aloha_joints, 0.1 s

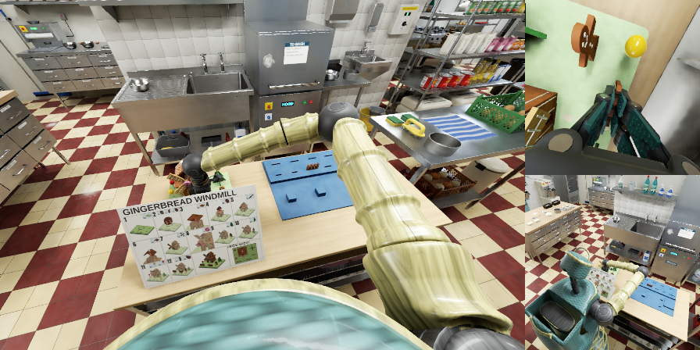R joints 94 12 70 100 91 70 -13, 644 155 896, 0 0 -100, -98 -18 0, 7. Torso joints 717. Base. Head -8 45. Camera 130 -12 1568, 70 -10 -71, -14 -99 0
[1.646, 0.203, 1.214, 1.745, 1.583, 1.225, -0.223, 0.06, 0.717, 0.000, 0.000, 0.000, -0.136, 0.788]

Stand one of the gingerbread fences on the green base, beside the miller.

[1.645, 0.203, 1.212, 1.744, 1.581, 1.223, -0.223, 0.19, 0.717, 0.000, 0.000, 0.000, -0.138, 0.788]
